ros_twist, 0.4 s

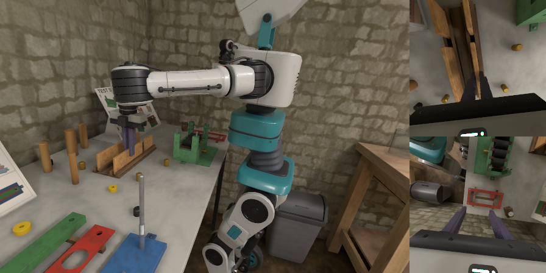R 320 -265 272, 0 0 -100, 98 21 0, 68. L 477 274 62, 0 0 -100, -98 -21 0, 11. Base. Camera -88 821 430, 38 -86 -34, -90 -43 10

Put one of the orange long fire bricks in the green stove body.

right_twist: {linear: {x: 0.000, y: 0.000, z: 0.000}, angular: {x: 0.00, y: 0.00, z: 0.00}}
right_gripper: {position: 0.068}
left_twist: {linear: {x: -0.001, y: -0.004, z: 0.164}, angular: {x: 0.00, y: 0.00, z: 0.00}}
left_gripper: {position: 0.000}
cmd_vel: {linear: {x: 0.000, y: 0.000}, angular: {z: 0.000}}
